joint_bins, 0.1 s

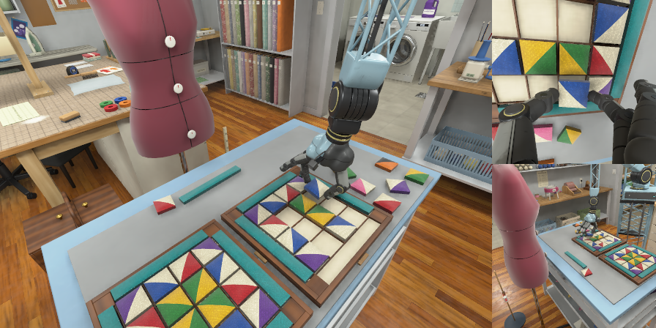R joints 50 47 8 128 34 -6 -45, 449 -355 69, 15 -10 -98, 81 -55 18, 52, tips 0 -40 176, 30 110 168, 0 36 178, -30 111 168. Torso joints 663. Base. Camera 499 240 563, 22 -78 -58, -97 -24 -5

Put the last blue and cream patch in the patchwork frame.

127 130 127 127 128 128 128 62 128 128 128 128 128 128 128 128 128 128 128 128 128 128 128 128
